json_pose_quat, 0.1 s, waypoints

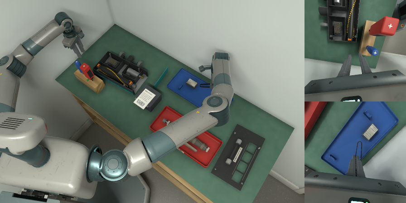R 654 -616 81, 0 0 -100, 100 5 0, 1. L 747 177 182, 0 0 -100, -98 21 0, 30. Base. Camera -63 -451 1297, 43 12 -89, 14 -99 -7
{"right": {"position": [0.654, -0.616, 0.081], "rotation": [0.002, -0.690, -0.724, 0.000], "gripper": 0.001}, "left": {"position": [0.747, 0.177, 0.182], "rotation": [0.002, 0.630, -0.776, -0.002], "gripper": 0.030}, "base": [0.000, 0.000, 0.000]}

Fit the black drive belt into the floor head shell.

{"right": {"position": [0.654, -0.616, 0.103], "rotation": [0.000, -0.688, -0.726, 0.000], "gripper": 0.000}, "left": {"position": [0.747, 0.177, 0.183], "rotation": [-0.001, 0.635, -0.772, 0.000]}, "base": [0.000, 0.000, -0.001]}
